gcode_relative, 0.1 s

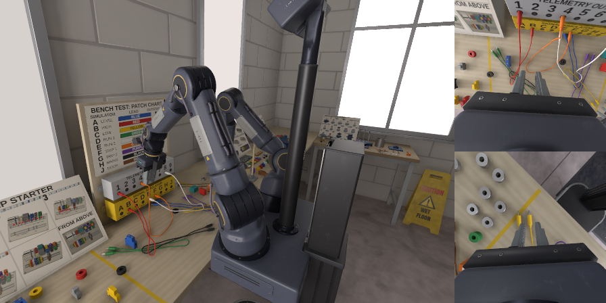R 313 -285 75, -23 -25 -94, -74 68 0, 20. L 518 116 263, 26 0 -96, 0 -100 0, 21. Base. Camera -167 678 679, 47 -82 -32, -86 -51 4

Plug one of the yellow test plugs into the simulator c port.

T1 G91 G1 X0.6 Y0.9 Z-4.9 A-1.7 B1.4 C0.0 S20.0
